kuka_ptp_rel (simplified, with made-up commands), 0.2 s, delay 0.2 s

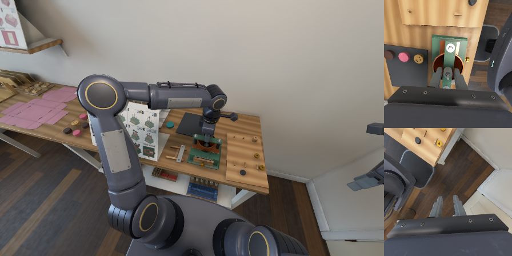R joints 4 -15 -14 98 -23 89 -59, 273 -409 281, 0 0 -100, 64 -77 0, 26. L joints -2 34 42 96 -38 77 -33, 415 34 168, 0 0 -100, -100 0 0, 30. Torso joints 498. Base. Camera 47 18 658, 63 16 -76, 24 -97 0

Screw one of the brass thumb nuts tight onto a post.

R: PTP_REL {A1 0.00, A2 0.03, A3 -0.01, A4 0.03, A5 0.00, A6 -0.05, A7 0.01}
L: PTP_REL {A1 -1.07, A2 -0.94, A3 1.89, A4 -4.78, A5 1.17, A6 5.68, A7 -0.20}
L: GRIP(39.0)
